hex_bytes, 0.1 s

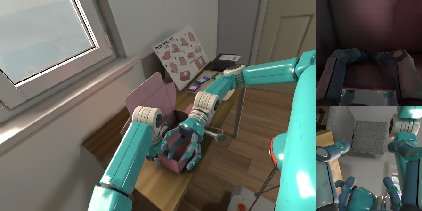R -25 395 250, -58 22 -78, -66 -69 30, 79, tips 0 -47 123, 45 0 123, 0 45 123, -44 0 123. L -105 505 322, -6 100 3, 99 6 14, 12, tips 0 12 119, 13 0 119, 0 -13 120, -12 0 120. Base. Camera 1273, -13 61 78, 98 20 0

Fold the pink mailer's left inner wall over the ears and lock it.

7E37DA8598008008006FA8008208007E88008008007ED800821800800800800800800800800FFF800800800800800800800800800800800800800800800
